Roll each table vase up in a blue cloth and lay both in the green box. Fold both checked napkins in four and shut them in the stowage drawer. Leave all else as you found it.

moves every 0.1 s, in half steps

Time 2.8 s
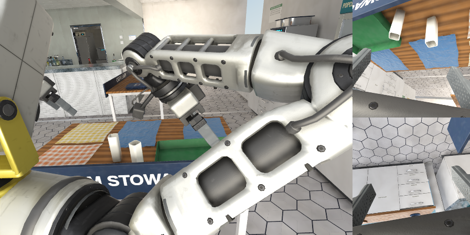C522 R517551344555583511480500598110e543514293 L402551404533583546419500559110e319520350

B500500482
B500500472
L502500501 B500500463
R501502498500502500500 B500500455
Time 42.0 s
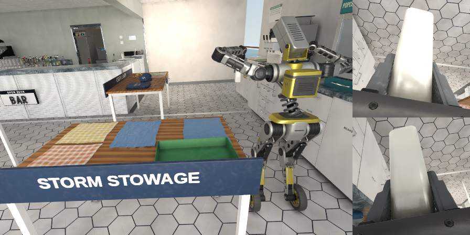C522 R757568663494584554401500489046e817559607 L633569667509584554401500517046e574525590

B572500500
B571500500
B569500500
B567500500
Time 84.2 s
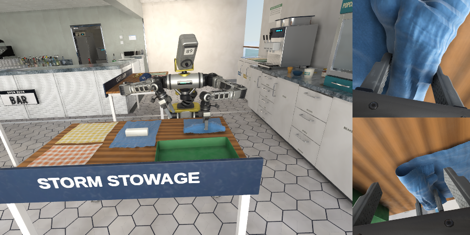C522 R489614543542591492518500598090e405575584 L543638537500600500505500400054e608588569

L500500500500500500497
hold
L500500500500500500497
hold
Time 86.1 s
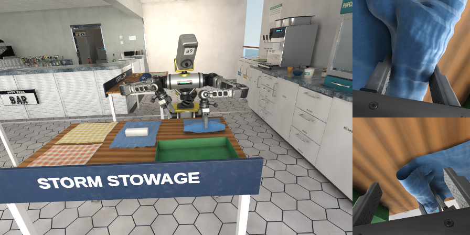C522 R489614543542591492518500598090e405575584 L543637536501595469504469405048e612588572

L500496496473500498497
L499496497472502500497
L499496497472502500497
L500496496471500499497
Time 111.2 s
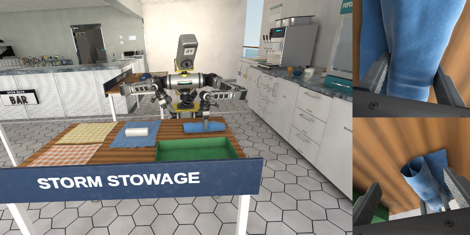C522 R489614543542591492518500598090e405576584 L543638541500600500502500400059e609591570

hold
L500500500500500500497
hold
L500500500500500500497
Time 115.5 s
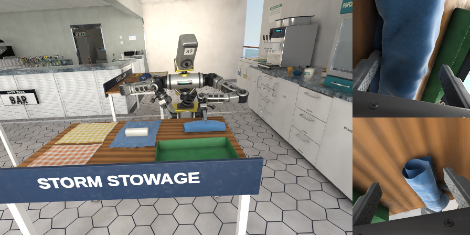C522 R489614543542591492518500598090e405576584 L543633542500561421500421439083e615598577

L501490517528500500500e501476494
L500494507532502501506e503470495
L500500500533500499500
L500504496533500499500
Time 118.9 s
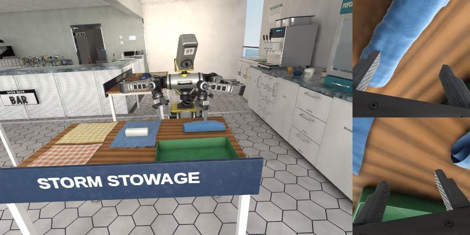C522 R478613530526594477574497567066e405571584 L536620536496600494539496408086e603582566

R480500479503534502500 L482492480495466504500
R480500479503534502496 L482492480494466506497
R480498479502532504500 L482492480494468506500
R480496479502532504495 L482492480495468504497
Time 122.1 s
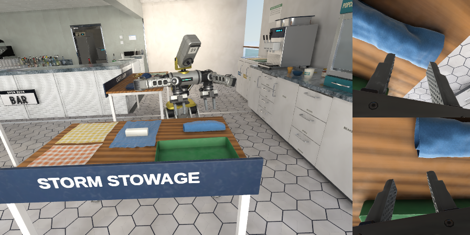C522 R506612540508597476595500533045e435567581 L558612558508597476595500532047e604578619

R500500500 B447496577
R500500500 B447496577
B449496575
B451497571
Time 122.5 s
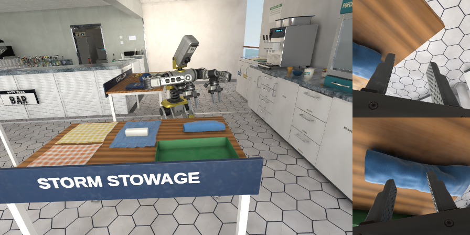C522 R526612561513597478586500552045e450567587 L573612589513597478586500551047e605578664

B455497566
B459498560
L499500497 B465498552
R498500499 B471499543
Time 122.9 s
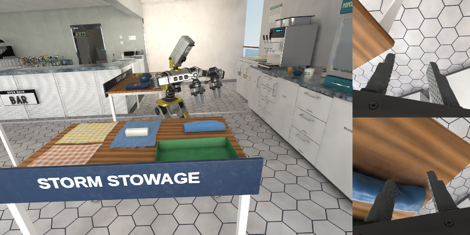C522 R543612587518597481573500569045e461567595 L582612625517597481573500568047e599578699

B477499534
B483500524
R499500497 L499500497 B491500513
R498502496 B498500503
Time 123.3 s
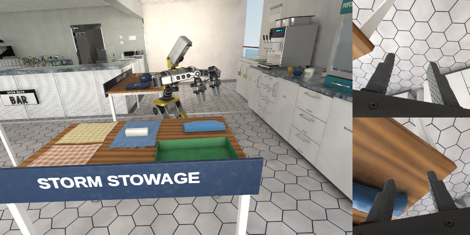C522 R547612597519597483567500574045e465567598 L584612638519597482567500574047e594578714

R499502497 L499502497 B501500495
B500500488
B500500481
B500500475
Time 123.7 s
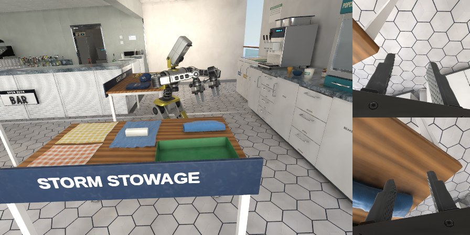C522 R542612595519597482569500572045e461567599 L581612634518597482570500572047e594578709

R498502499500502500500 L499500497 B500500470
R498500499 B499500464
R498500499 B499500458
B500500452
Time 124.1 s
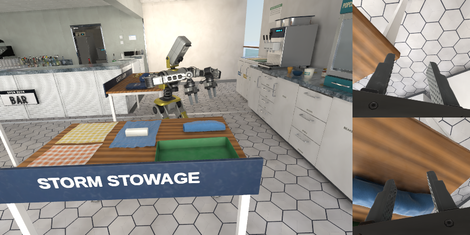C522 R528612589516597480578500563045e447567602 L570612624516597480577500563047e592578697

B500500447
L498500499 B500500442
R497500501 B500500438
B500500434
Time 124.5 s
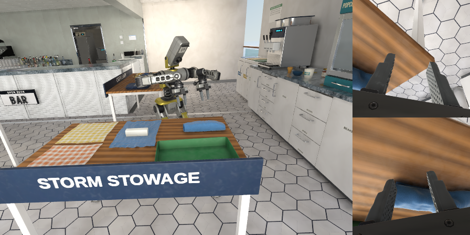C522 R504612583513597477587500549045e427568611 L552612610512597478587500549047e586578678

B500500430
B500500427
B500500424
B500500421
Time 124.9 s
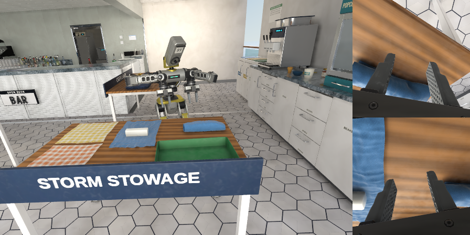C522 R472612582507597475596500528045e403568626 L525612597507597475596500528047e574578657

B500500419
B500500418
B500500418
B500500417
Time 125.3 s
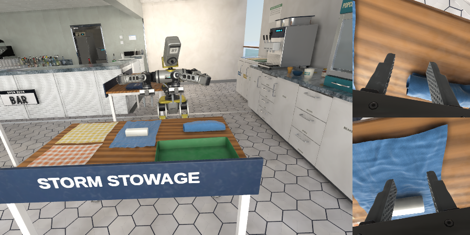C522 R438612590501597474600500503045e382568650 L493612591501597474600500503047e555578636

B500500417
B500500418
B500500419
L500500500 B500500420
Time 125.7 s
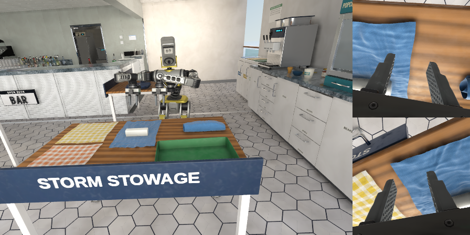C522 R406612606494597475597500477045e368568678 L460612593494597475597500478047e531578621

B500500422
B500500425
B500500428
B500500431
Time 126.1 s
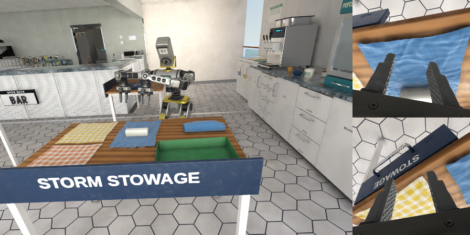C522 R381612627489597477589500455045e361568706 L430612602489597477590500455047e506578613

B500500435
B500500440
B500500444
B500500449
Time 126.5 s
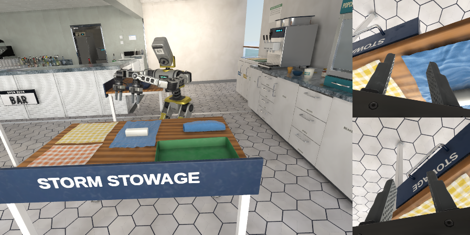C522 R366612648484597479579500439045e360568730 L409612614484597480579500439047e485578610

B500500454
R501500498 L501500498 B500500460
B500500466
B500500472
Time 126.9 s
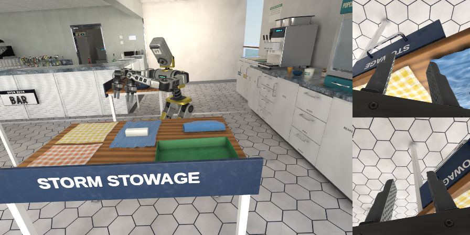C522 R357612663482597482571500429045e362568745 L396612625482597482571500430047e472578611

B500500478
B500500484
R501500498 L503500499 B500500490
hold
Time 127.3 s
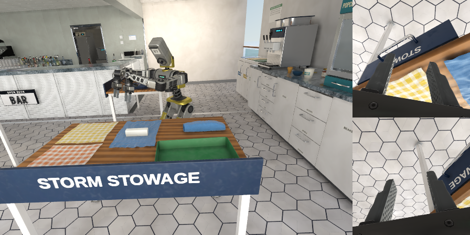C522 R354612670481597483567500426045e364568751 L391612629481597483567500426047e466578612

L501500498
hold
hold
hold
B502500503
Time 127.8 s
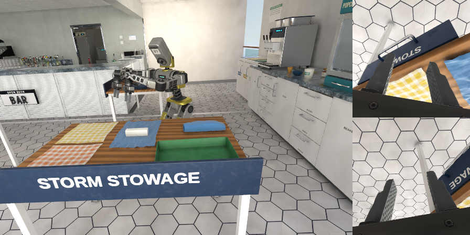C522 R355612670481597483567500426045e364568751 L391612629481597483567500426047e466578612

B508500511
B516500522
R499502497 L499502497 B524501533
B531501543
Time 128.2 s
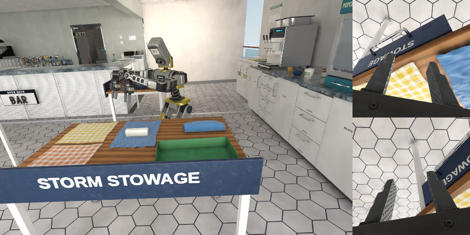C522 R353612658482597481571500430045e357568739 L393612619482597481572500430047e468578606

R500500496 B537502552
L501500498 B543502560
B547503566
B551503571
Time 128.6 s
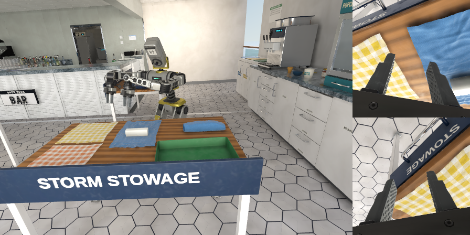C522 R354612627485597479581500442045e344567703 L398612595485597479582500442047e477578592

B553504574
L501502498 B555504576
R503500499 B555504577
B554504576
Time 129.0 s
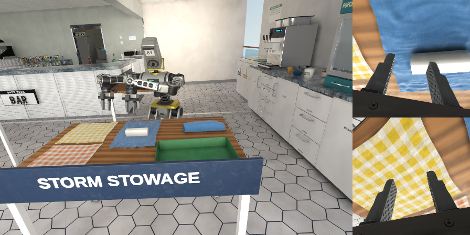C522 R365612576491597476594500465045e336567652 L416612557491597476594500465047e491578576

B551504573
B548503568
B544503562
R499500502 B540502555
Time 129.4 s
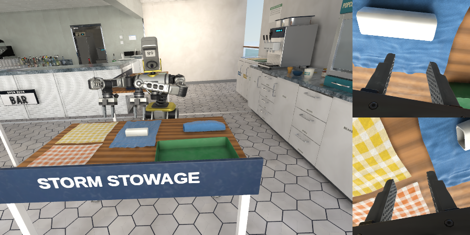C522 R384612538496597475599500486045e339567606 L438612530496597475599500486047e507578564

R499500502 B534501547
L499498502 B526501538
B519501527
R499498502 L499498502 B511500516
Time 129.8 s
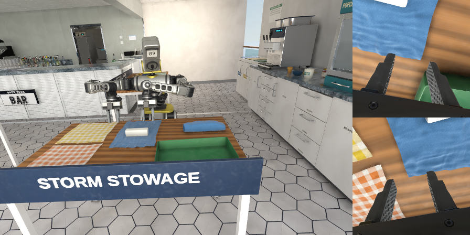C522 R398612518499597474600500498045e345568581 L453612517499597474600500498047e517578559

R496498502 L496500500
R496498502
hold
hold
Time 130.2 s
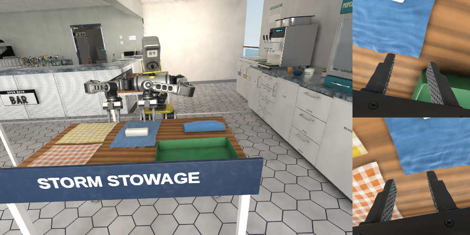C522 R398612517500597474600500499045e345568579 L453612517500597474600500499047e517578559

hold
hold
R504528477 L498528476
R507556453 L498558452
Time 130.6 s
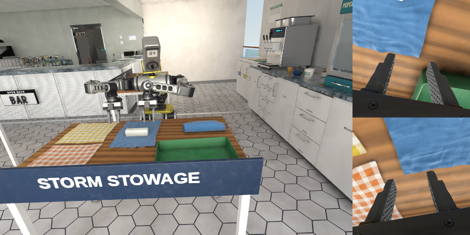C522 R399614515500597474600500499045e346569578 L453614514500597474600500499047e516579559

R508570444 L496570444500502500500
R508566444 L496566444
R508564444498502499500 L495566446
R507566449 L497566447
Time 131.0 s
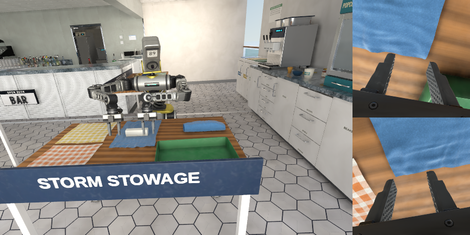C522 R400629503500597475600500498045e354576572 L452629502499597475600500498047e510585559

R504566465 L498566464
R501560482e517524491 L500560484
R500540493e505514499 L500540496
R500520500e500506500 L501522498
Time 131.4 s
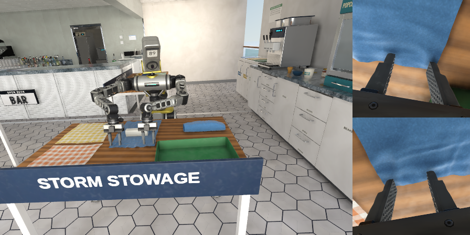C522 R401642498500597474600500498045e358581570 L452642497499597474600500498047e506590559

R502512501 L498514499
R500510500 L499512502
R500508500
L500504500500500500497
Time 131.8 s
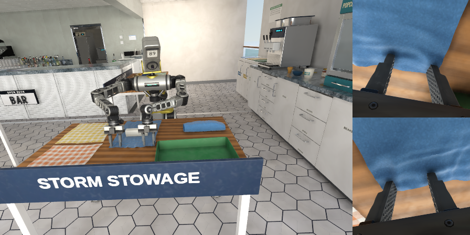C522 R401644498500597474600500498045e358582570 L452644497499597474600500498047e506591560

L500504500500500500496
hold
hold
hold
R503504499500500500493 L497504501502500501495
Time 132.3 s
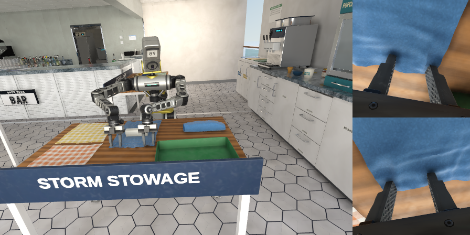C522 R401644498500597474600500498045e358582570 L452644497499596474600500498043e506591560

L496504500
R504504500 L496504500500500500493
R507504500 L493504500
R507504500 L493504500500500500493
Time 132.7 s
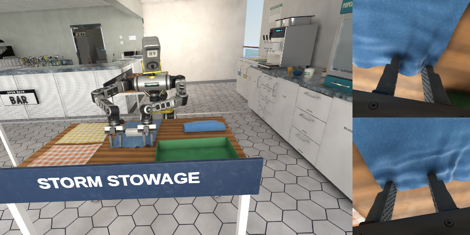C522 R402644498499596474600500498045e359582569 L451644497500596474600500498031e505591560

R504504500 L493504500
R504504500500500500492 L496504500502500501493
R507504500 L494504499
R507504500503500499492 L494504499500500500493
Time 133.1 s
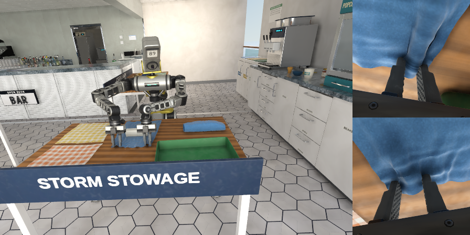C522 R403644498499596473600500498030e360582569 L450644497499597474600500498017e504591559

R507504500 L493504500
R504502500500500500492 L495504501500500500496
R504502500
R503504499500500500494 L497504501
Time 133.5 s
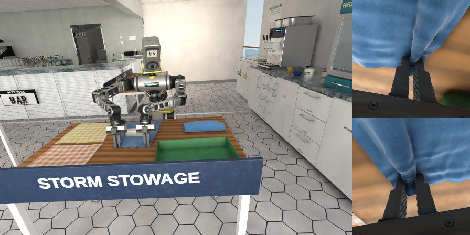C522 R404644498499597474600500498014e360582569 L449644497500596474600500498008e503591559

hold
R500504500500500500497 L500504500500500500497
hold
hold
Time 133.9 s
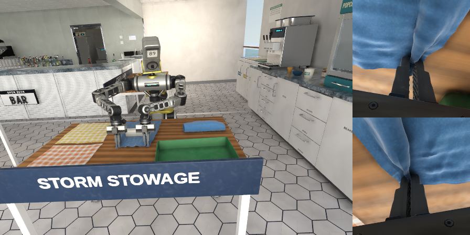C522 R404644498499596474600500498002e361582569 L448644497499596473600500498007e503591560

hold
R498504499500500500497
R497502501
R496486502 L502486501e502486497
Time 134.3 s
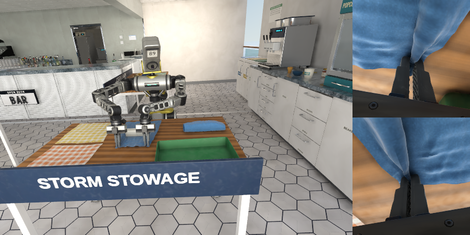C522 R404644498500596474600500498002e360582569 L448644497499596473600500498007e503591560

R497464505 L501464505
R499452509 L502452508
R499454513 L503452511
R497456517 L502456515
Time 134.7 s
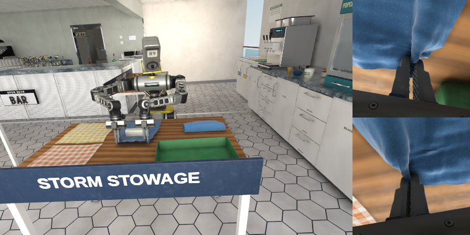C522 R404635500500596473600500498002e358578570 L449635499499596474600500498006e505587559

R497458521 L501458522
R498462527 L501462526
R499464529500502500500 L503464530498500499500
R499468532497500501500e477480514 L504468533
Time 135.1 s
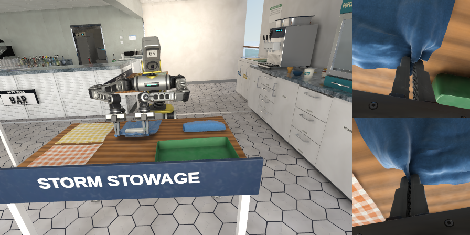C522 R404626505500596473600500498002e354575572 L449626505499596473600500497006e509584559

R499470537497500501500e476480516 L503472534498500499500
R498476538497502501500e475484518 L501474538496500500500
R499478541496500500500 L503478541496498500500
R499480544495500501500 L502480543496498500500e524488503
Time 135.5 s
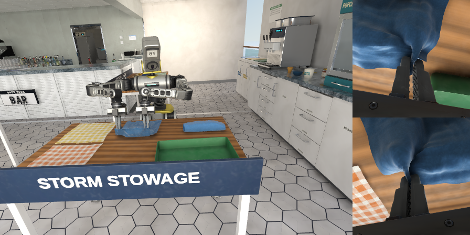C522 R405620514500595470600499498002e349571576 L449620513499595470600500498006e514583559

R499482544495500501500 L502482543496500500500e518486501
R498486546496500500500 L501486545494500499500e515494502
R498490546495502501500 L503490546494500499500e517500503
R498496546493502500500 L503496546494500499500
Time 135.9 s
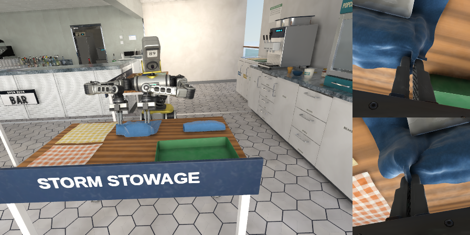C522 R405617524499594466600500498002e344569580 L449617523499594466600500497006e518581559

R500502547491500499500 L503500546491500499500
R500510547490500501500 L503508546491498499500
R498514546490500501500 L501516545491498499500
R498522543492500502500 L500524542491500499500
